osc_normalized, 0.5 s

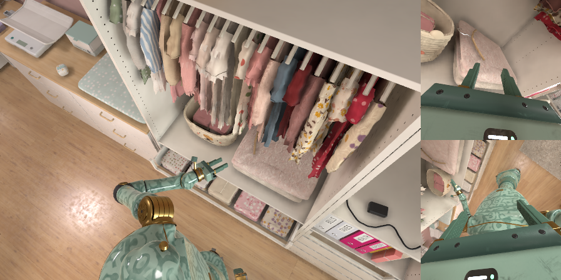R 243 -72 1645, -2 26 -96, -5 -96 -26, 110. L 312 510 1084, 94 29 -17, 34 -81 48, 48. Camera 231 -48 2449, 3 46 -89, 97 -22 -8

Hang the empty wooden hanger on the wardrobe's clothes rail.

[0.000, 0.000, 0.000, 0.000, 0.000, 0.000, -1.00, 0.318, 0.202, -0.073, 0.352, 0.065, 0.371, 0.13]
